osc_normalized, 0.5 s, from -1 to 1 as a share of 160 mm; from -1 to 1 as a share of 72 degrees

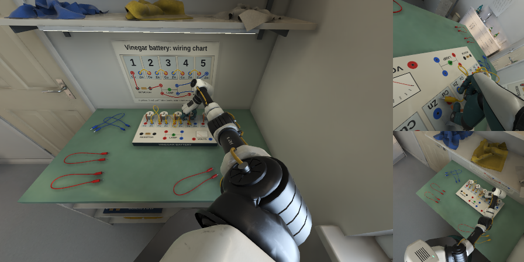R 499 -542 920, 11 -6 -99, 48 88 0, 11, tips 17 28 106, 18 66 107, 7 44 75, -10 40 66, -22 39 59. Base. Head -50 45. Camera 53 -69 1483, 44 -54 -72, -77 -64 1

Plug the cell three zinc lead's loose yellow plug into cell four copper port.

[-0.009, 0.001, -0.151, 0.000, 0.000, 0.000, 0.76, 0.000, 0.000, 0.000, 0.000, 0.000, 0.000, 0.000, 0.000, 0.000, 0.000, 0.000, 0.000, 0.000, 0.000, 0.000, 0.000, 0.000, 0.000, 0.000, 0.000]
